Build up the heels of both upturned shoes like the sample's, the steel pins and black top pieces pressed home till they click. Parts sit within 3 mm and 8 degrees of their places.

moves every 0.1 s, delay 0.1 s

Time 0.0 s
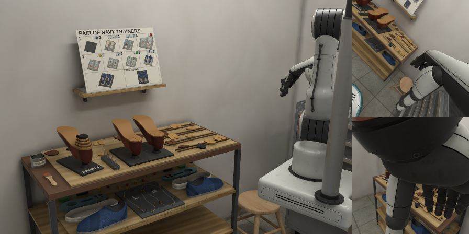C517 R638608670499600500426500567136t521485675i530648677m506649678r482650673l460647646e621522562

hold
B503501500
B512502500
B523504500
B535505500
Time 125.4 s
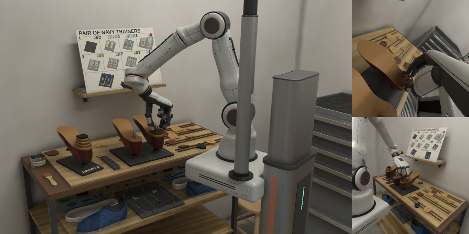C517 R475647671500600501576500565035t522544676i533599677m509600678r486560580l469560572e534526616

Rt500495500i501502501m500498499r500499505l502496505
Rt500488500i501503501m500501499r500499509l501498507
Rt500487501m500502500r500498507l500498505
Ri501505502r500499503l500499503
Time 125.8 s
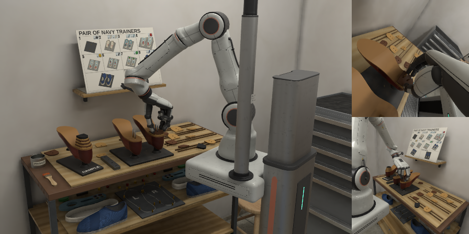C517 R475648671500600501576499565038t521540676i533598677m509600678r486559585l470557577e534526617

Rt500497500r500500503l500500502
Ri501505502r500500503l501500502
Ri501506501l501500502
Rr500500503l501500502
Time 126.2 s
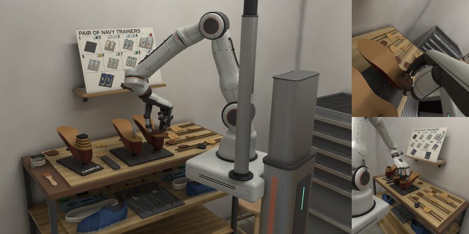C517 R475648671500600501576499565048t521531677i533599678m509602678r486558591l469556581e534526616

Ri501507501r500499502l500500502
Ri500503500r500499502l500500502
Ri500498499
Ri499497499l501499501
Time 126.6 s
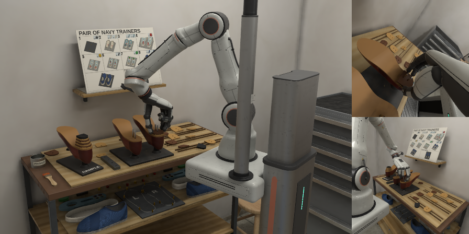C517 R475649671500600501576500565050t521531676i534604678m509602678r486557593l469556584e534526617

hold
R501498500
R501492500i500499500
R500485500
R496477502500498499500
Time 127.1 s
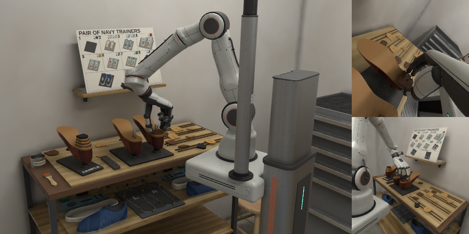C517 R475646671500600500576500565050t521531676i533602678m509602678r486557594l470555584e535526616

R489472504500495499500i500501500
R474476504501489498500i500499500
R459484502501485497500
R449491498500483497500i500499500
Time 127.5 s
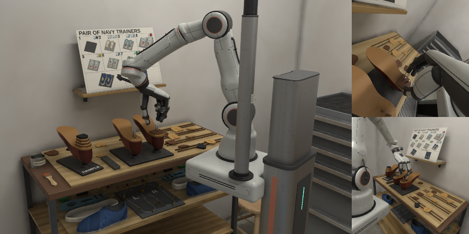C517 R467636673502600501568498573049t521531676i533602678m509602678r486557594l470555584e533526616

R445495496500481497500
R445499495501480496500
R445501495502480496500
R445503494502480496500
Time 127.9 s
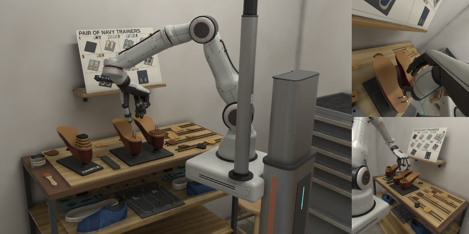C517 R443634671509600503545493589049t521531676i533601678m509602678r486557594l470555584e518533616

R445505492503480495500
R448509493504480495500
R452515495505480496500
R459524501504482497500
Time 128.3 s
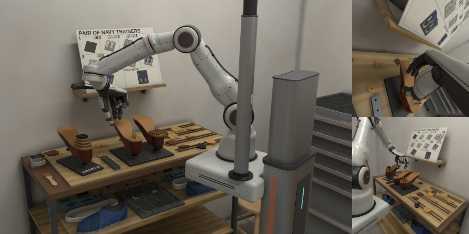C517 R420637669517598512515486598049t521531676i533601678m509602678r486557594l470555584e503542615

R465533509502484498500
R470537519499485499500
R472536527497486499500
R474531534496487500500
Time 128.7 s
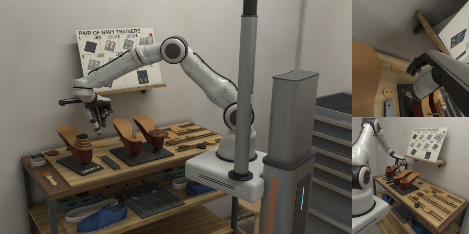C517 R406650673519597517494484599049t521531676i533601678m509602678r486557594l470555584e495550617

R479527539495489502500
R491524541494491506500
R503523540493492509500
R512523537492494510500
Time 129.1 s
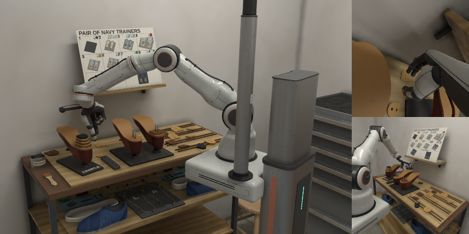C517 R397664690515598511476493597049t521531676i533601678m509602678r486557594l470555584e491558629

R515522532492496510500
R512518522493497507500
R507514513496499504500
R503507505499500502500
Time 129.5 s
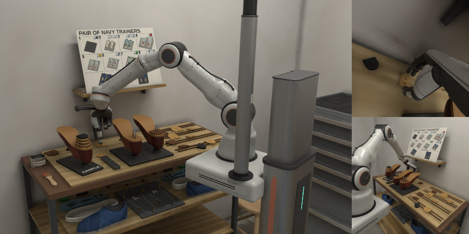C517 R401673701504600500471501596049t521531676i533601678m509602678r486557594l470555584e495557636

hold
R502498500500500501500
hold
hold
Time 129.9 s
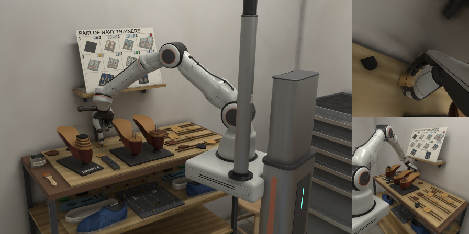C517 R401674702503600500471501596049t521531676i533601678m509602678r486557594l470555584e495557636

R500501501
R499503502
R499504503500499500500
R499504503
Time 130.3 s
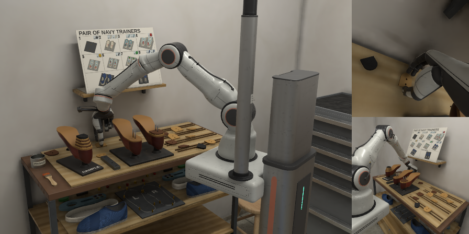C517 R400676703503600500471501596049t521531676i533601678m509602678r486557594l470555584e495558637

R500503502
R501503501t500502500i500498500m500496499
R501502500t500504500i500496500m500494499
Rt500499500m500495500
